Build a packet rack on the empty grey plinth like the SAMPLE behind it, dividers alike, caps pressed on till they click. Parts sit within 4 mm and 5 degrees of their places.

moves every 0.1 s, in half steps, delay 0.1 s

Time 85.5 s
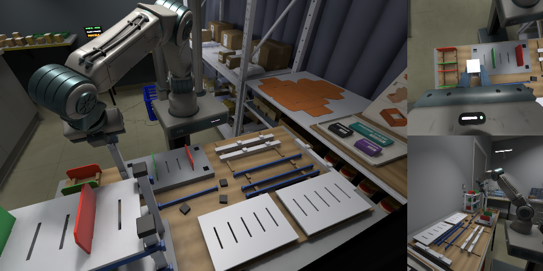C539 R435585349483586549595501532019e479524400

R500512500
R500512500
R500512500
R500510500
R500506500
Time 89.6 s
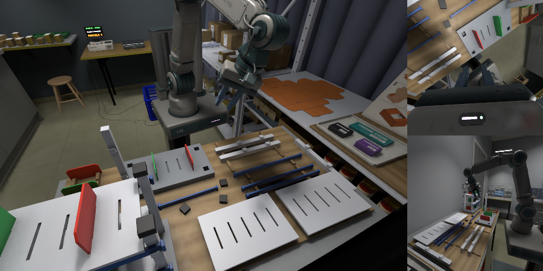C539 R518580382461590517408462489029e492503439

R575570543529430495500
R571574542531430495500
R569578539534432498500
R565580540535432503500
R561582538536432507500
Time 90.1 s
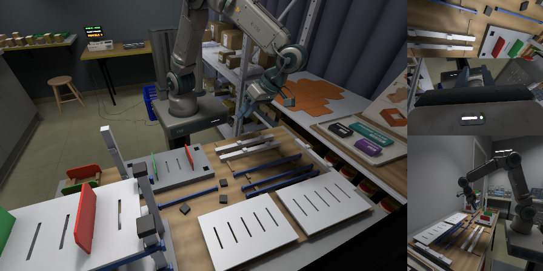C539 R534596391454588515429474435029e501508433

R558582535534432511500
R553582530531432516500
R549580524525432521500
R540578519519430525500
R536576513513432525500
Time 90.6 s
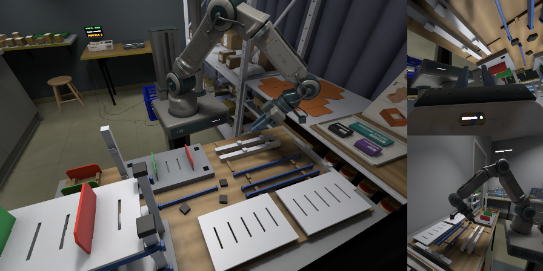C539 R550618399435576503488493401029e525525423

R525566508507438523500
R516552501503448518500
R505538497499466510500
R501528496499482504500
hold
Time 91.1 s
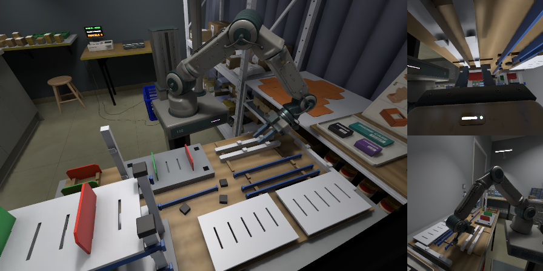C539 R555632400428565477530499405029e535533424

R498504499500498500500
hold
R500500500
hold
hold
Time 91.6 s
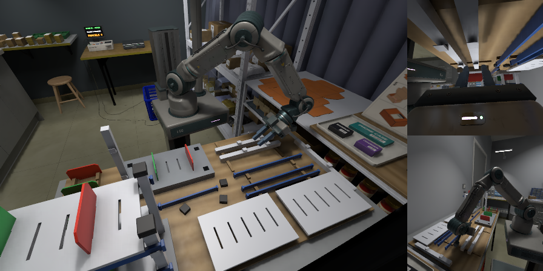C539 R555634400428564474533499406029e536534425

hold
R500512500
R503526499
R503542499497500501500e517530487
R500548500
R500540500500500500500
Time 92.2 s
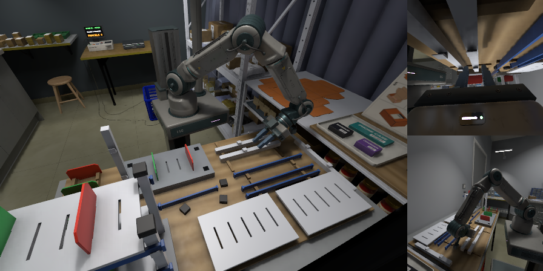C539 R555638400428564474533499406029e538537423

R500526500
R500512500
hold
hold
R500500500500500500470
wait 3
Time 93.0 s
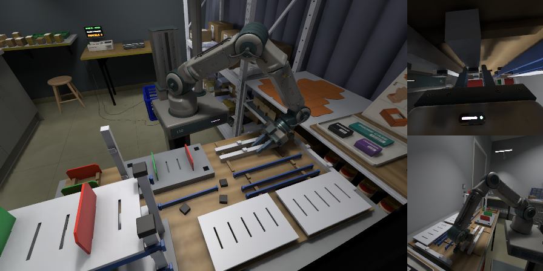C539 R555644400428564474533499406029e541542422

hold
hold
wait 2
R500480500
R498458499501498498500
R497430495509488490500
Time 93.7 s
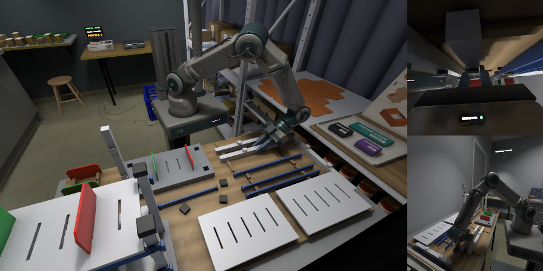C539 R556644400428564474533499406019e540541422

R494412487524474485500
R485400476541464484500
R471398466554462490500
R461404458559460494500
R453410456561458494500
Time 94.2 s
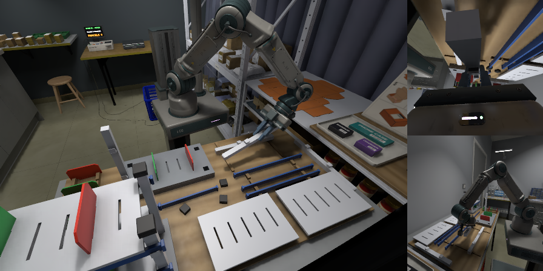C539 R552622396441577477554517417019e521522423

R446420458558458489500
R441428460555460480500
R434436462553462473500
R431442465554464469500
R427448466555464467500
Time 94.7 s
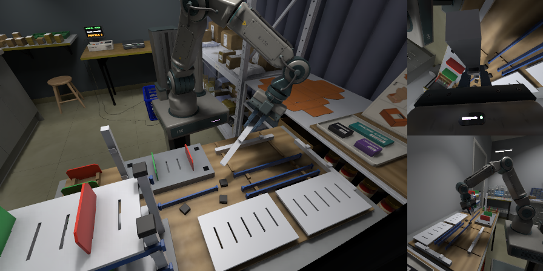C539 R537601385459591503583539461019e491509423

R422452467557464468500
R412456466557464468500
R407462464557462468500
R400478464553460465500
R399494468551460466500
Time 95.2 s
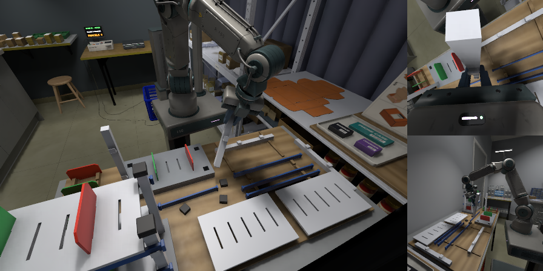C539 R518591377477591535597524501019e477510419

R419518478543464476500
R446536485535470488500
R477540495521480498500
R492534499
R499518502
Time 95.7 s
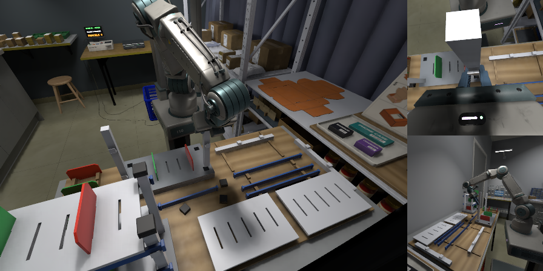C539 R501596372479578559595501532019e467519405

R500506500500500500500
hold
hold
hold
hold
R501502498
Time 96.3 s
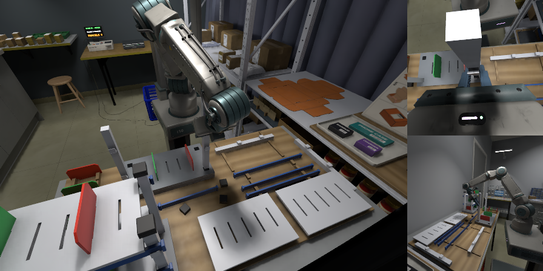C539 R500598372478577560594501533019e467520404

R501506498
R501510498
R500512500
R500512500
R500510500
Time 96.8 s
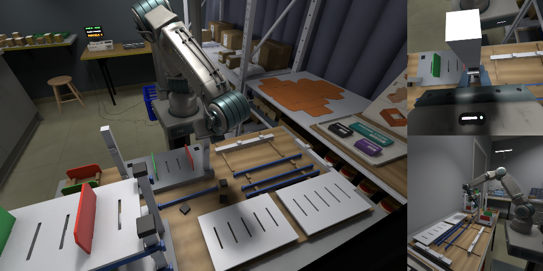C539 R501601372478577560594501533019e467521403

R500510500
R500510500
R500512500
R500512500
R500512500
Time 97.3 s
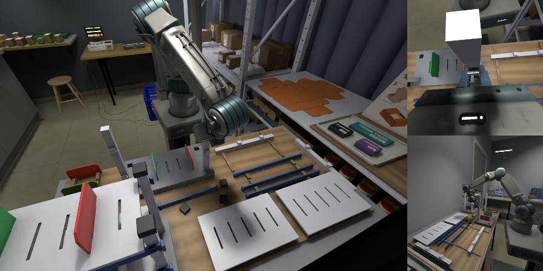C539 R501604372478577560594501533019e467522401

R500512500
R500512500
R500510500
R500506500
hold
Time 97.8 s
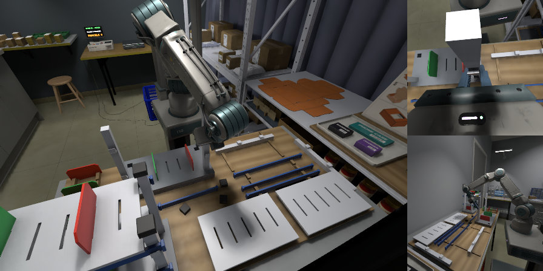C539 R501606372478577560594501533019e467523400

hold
R500500500
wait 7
R500500500500500500510
hold
hold
hold
hold
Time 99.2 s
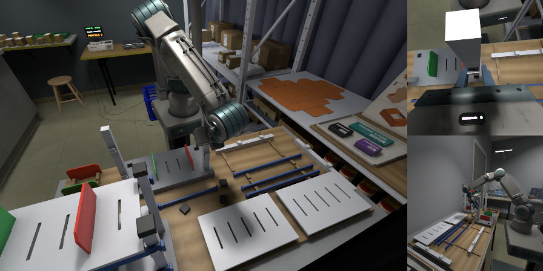C539 R501606372478577560594501533029e467524400

hold
hold
hold
R502484494
R504464487
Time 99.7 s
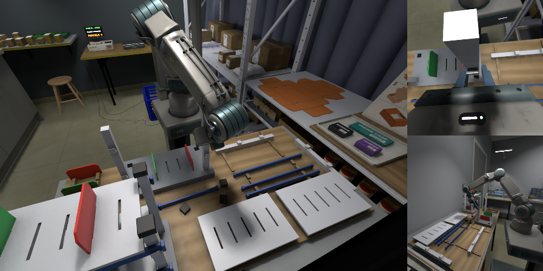C539 R501606372478577560594501533029e467523400

R510434476494506498500
R517414468487514496500
R526394464476526496500
R538386466469536498500
R555396480465544505500
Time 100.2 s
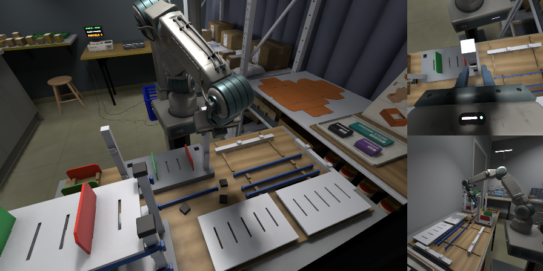C539 R505586365487584552598502520029e469517408

R570418497464548514500
R585450523464552522500
R595474543464554526500
R597494565462554528500
R595506577457552530500
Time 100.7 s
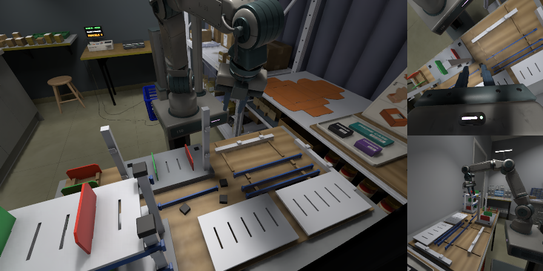C539 R522572367492595530597515480029e477509421

R588516587454550532500
R580524591452546531500
R570534590453540529500
R562540589454538527500
R556548587454536527500
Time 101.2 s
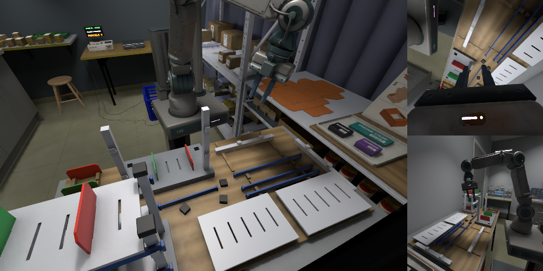C539 R545577390470595495572519433029e491503438

R551558584453534529500
R545568582452534533500
R540576578455534536500
R529576562461532536500
R516570543473530533500
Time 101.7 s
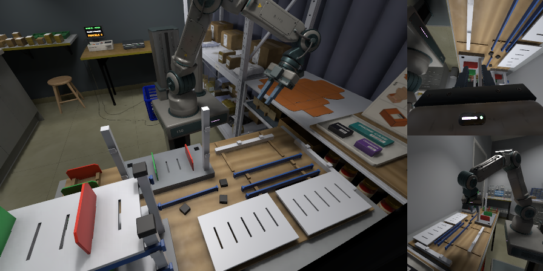C539 R556591409445579473548504412029e509510435

R504554520484522522500
R499538508494514511500e538534481
R497518501499506504500e513516485
hold
R500500500
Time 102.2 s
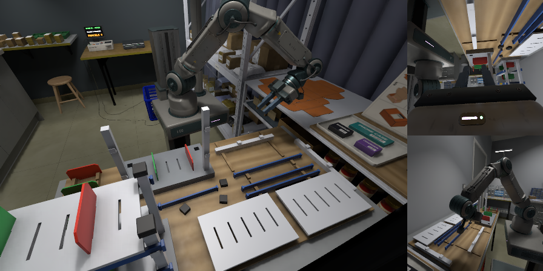C539 R558603415428564474533499406029e526521431

hold
hold
R500504500
R500514500e500514500
R500528500e500528500
R500542500e500542500
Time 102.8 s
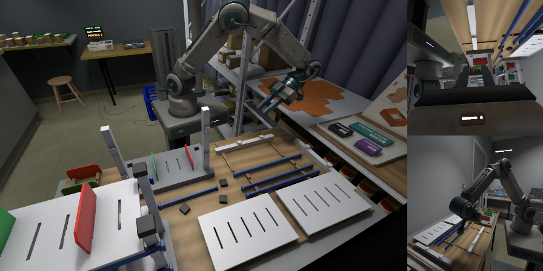C539 R558605415428564474533499406029e526522430

R500552500e503548499
R498554499e503550499
R498552499e501548498
R500546500e500544500
R500542500e500544500
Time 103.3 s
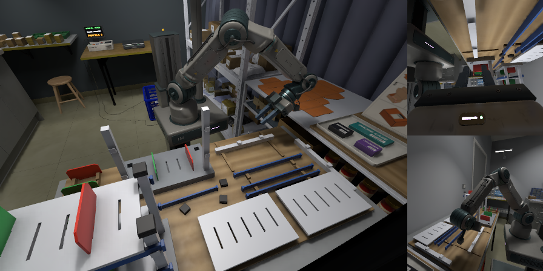C539 R558618415428564474533499406029e526533430

R500542500e500544500
R498542499e497544501
R500544500e499546502
R500546500e500546500
R500540500e497542501
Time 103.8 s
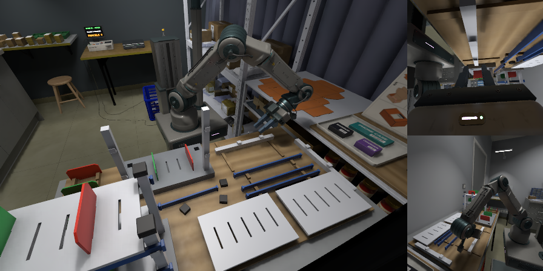C539 R558630415428564474533499406029e526547430

R500528500e495534503
Re495518503
R500502500
hold
hold
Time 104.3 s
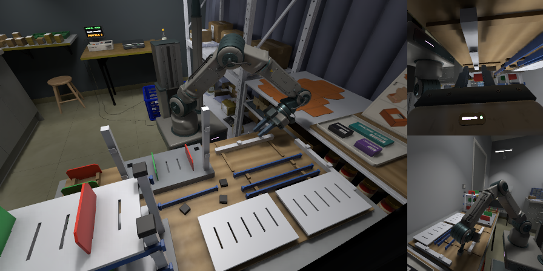C539 R558633415428564474533499406029e525552431

hold
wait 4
R500514500
R500528500
R500542500
R500546500
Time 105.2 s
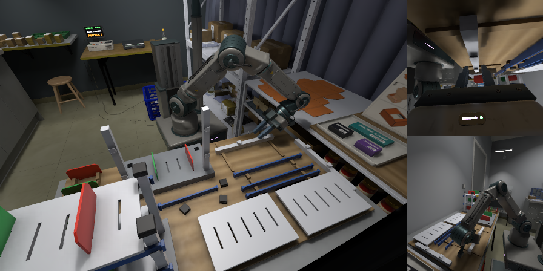C539 R558637415428564474533499406029e527553430

R500540500
R500528500
R500514500
hold
hold
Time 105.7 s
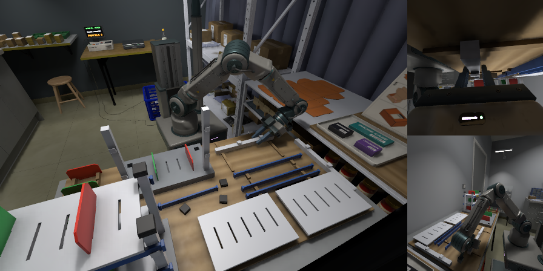C539 R558645414428564474533499406029e530556428

R500498500498500499470
hold
R500500500500500500500
hold
hold
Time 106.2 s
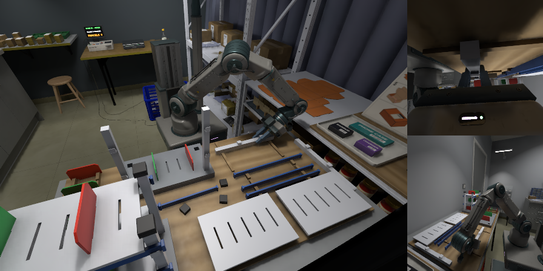C539 R558645414428564474533498406019e530556429

hold
hold
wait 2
Re505494518
Re510488541
Re515486557
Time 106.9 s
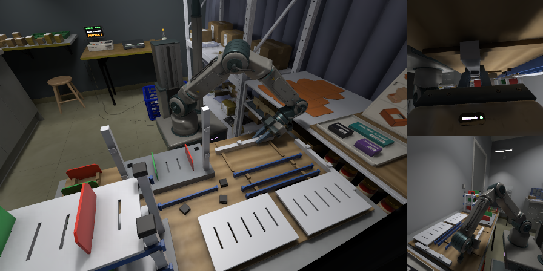C539 R558645414428564474533499406019e530556429

Re517488560
Re517490560
R498500499e517494558
Re517498558
Re518500556
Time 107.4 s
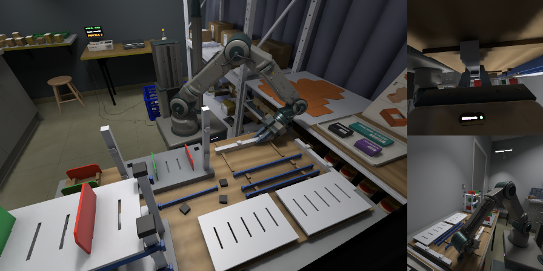C539 R558645415428564474533499405019e534553444

R501500498e518504556
R501500498497500501500e518506556
Re518510556
Re520512557
Re521514559
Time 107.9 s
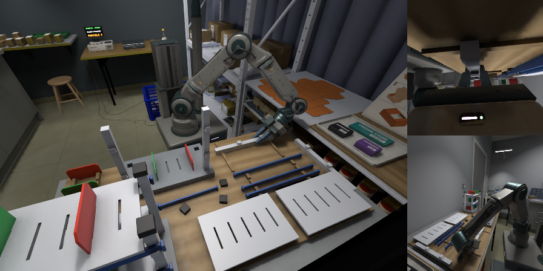C539 R558645414428565474533499405019e538554461

Re521518559
Re521522559
Re521526559
R499496497e520526557
R499480497e506512540
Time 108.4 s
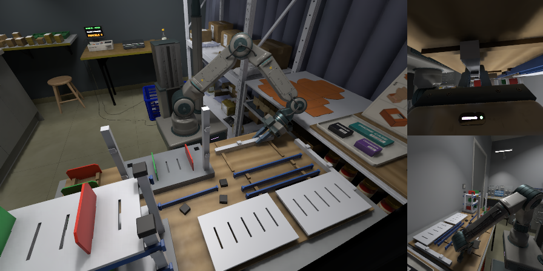C539 R558645415428565474533499405019e542558472

R498460499501502498500
R494436500506514487500
R486416498513528473500
R468404488521538461500
R450400480525544454500
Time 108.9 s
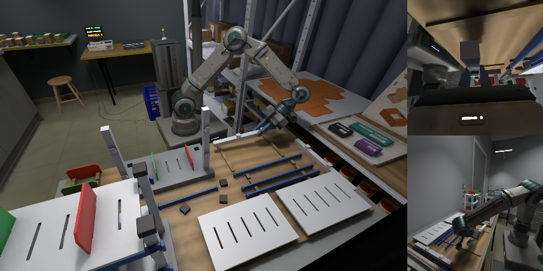C539 R555628414437577491517502402019e531548471

R438404472527544448500e377422446
R433406466525544447500
R430410463516546449500
R426410462507552452500
R419416470494556458500
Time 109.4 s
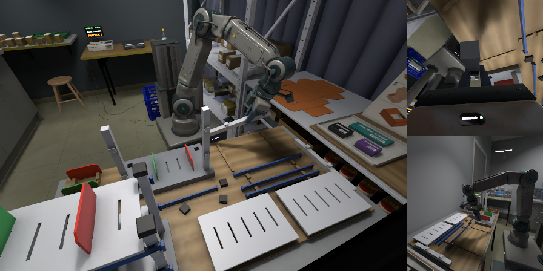C539 R538605405481596523482520404019e497531460

R413426476484558464500
R409438488476556469500e277498506
R408444494469554471500e288520531
R403446501464554474500e310540563
R399448501460554475500e331554582
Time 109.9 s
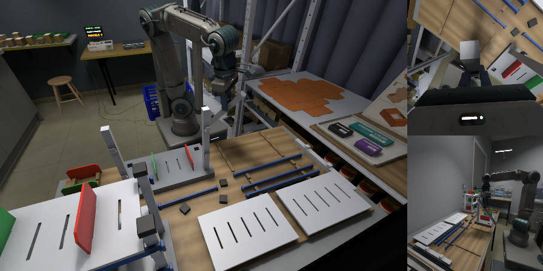C539 R518591402515599505446512416019e454530461

R398458499457556476500
R408468500457556478500
R423486496458554480500e421566603
R439502493457552482500e429568576
R459516491463544486500e439558548
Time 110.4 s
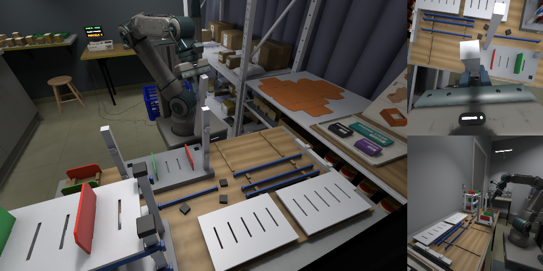C539 R494584401525586455412500452019e418548488

R478518495474530490500e462538526
hold
R500504500
R500500500500500500500
hold
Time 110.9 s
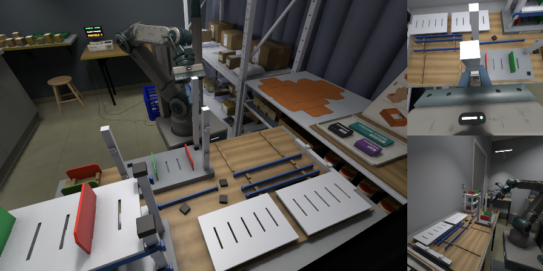C539 R491587401522578442407500464019e413553492

hold
R500500500
R500504500498502499500e492504493
R500508500e490506493
R498510499499502497500e492506498
R498510499499502497500e499504504
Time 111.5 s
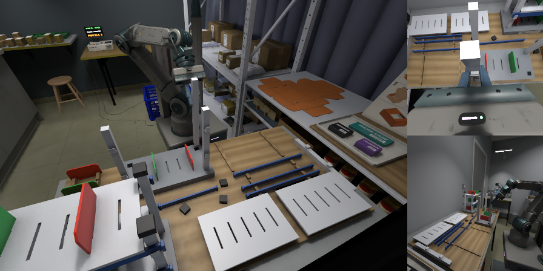C539 R491588401522578441406500465019e412554491

R498510499
R498510499498502499500
R498510499498504499500e494504498
R498508499e491504495
R498508499498502499500e492504498
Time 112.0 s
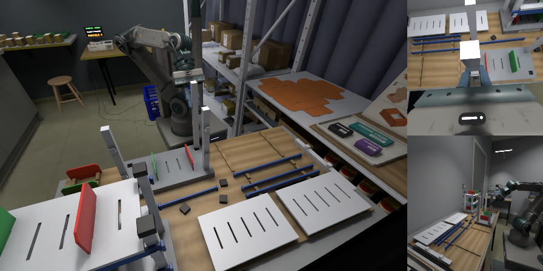C539 R491591400521577439405500468019e412555492

R498510499498502499500e497504503
R499512502e499502504
R500512500
R500510500
R500512500
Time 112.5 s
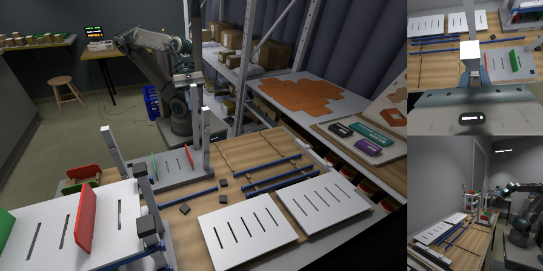C539 R490593400521576438405500469019e411555492

R500512500
R500512500
R500512500
R500512500
R500512500
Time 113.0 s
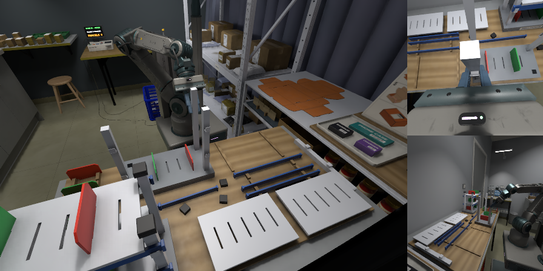C539 R491597400521576438405500469019e411555492

R500512500
R500512500
R500510500
hold
hold
